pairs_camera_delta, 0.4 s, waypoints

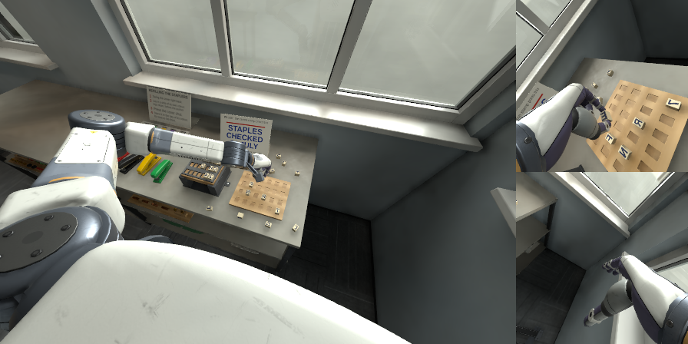R 548 205 311, 0 60 80, 38 -74 56, 96, tips 15 -12 123, 21 106 124, 4 106 125, -13 107 122, -28 104 102. L 15 21 711, 0 60 80, -77 52 -39, 8, tips 15 -30 124, 15 -63 125, 7 -44 67, -10 -41 59, -21 -40 54. Base. Head 22 53. Camera 676, 0 -60 -80

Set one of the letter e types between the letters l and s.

R: position x=+1 y=+0 z=+0 rotation rx=-0.1 ry=+0.0 rz=+0.0 | L: position x=-128 y=-59 z=+5 rotation rx=+0.2 ry=-18.9 rz=-24.7 grip=-8 thumb thumb_x=+1 thumb_y=-7 thumb_z=-1 index index_x=+1 index_y=+6 index_z=-1 middle middle_x=+0 middle_y=+0 middle_z=+0 ring ring_x=+0 ring_y=+0 ring_z=+0 little little_x=+0 little_y=+0 little_z=+0 | base forward=+0 left=+0 turn_left=+0.0
